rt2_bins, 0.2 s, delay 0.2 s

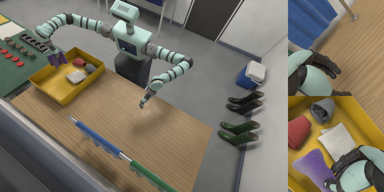R 511 -448 1015, -4 -55 -84, 5 84 -55, 6, tips 14 30 104, 18 48 105, 4 49 104. L 513 382 972, 0 0 -100, -99 16 0, 36, tips 13 -15 105, 18 -64 105, 4 -64 105. Base. Camera 954 526 1832, -50 -17 -85, -47 88 10

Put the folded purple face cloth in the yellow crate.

0 128 127 112 120 128 128 255 128 128 128 128 128 128 128 128 128 128 128 128 128 128 128 142 128 128 128 128 128 128 128 128 128 128 128 128
